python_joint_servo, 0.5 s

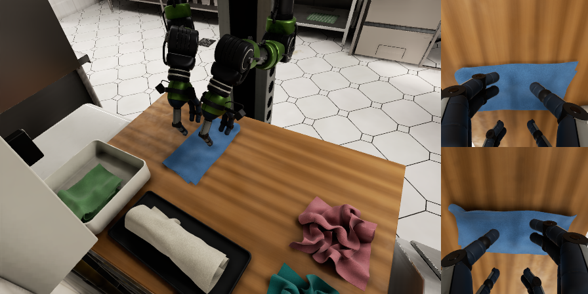R joints -40 14 100 -19 -78 -146, 500 94 74, -1 8 -100, -100 -9 0, 45, tips 0 -32 146, 12 31 147, -12 31 147. L joints 1 0 118 11 -78 171, 507 197 76, 0 -7 -100, 98 -19 1, 46, tips 0 32 146, 12 -31 147, -12 -31 147. Torso joints 686. Base. Camera 960 510 600, -57 -39 -72, -49 87 -7
right.servo_j([-0.692, 0.240, 1.749, -0.325, -1.362, -2.550])
right.gripper.move(0.045)
right.move_thumb(0.000, -0.032, 0.146)
right.move_index(0.012, 0.031, 0.147)
right.move_middle(-0.012, 0.031, 0.147)
left.servo_j([0.011, -0.007, 2.061, 0.184, -1.363, 2.993])
left.gripper.move(0.046)
left.move_thumb(0.000, 0.032, 0.146)
left.move_index(0.012, -0.031, 0.147)
left.move_middle(-0.012, -0.031, 0.147)
torso.move(0.686)
base.move(0.000, 0.000, 0.000)

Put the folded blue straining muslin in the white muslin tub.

right.servo_j([-0.688, 0.191, 1.698, -0.319, -1.285, -2.437])
right.gripper.move(0.046)
right.move_index(0.012, 0.030, 0.147)
left.servo_j([-0.012, -0.024, 1.964, 0.222, -1.303, 2.942])
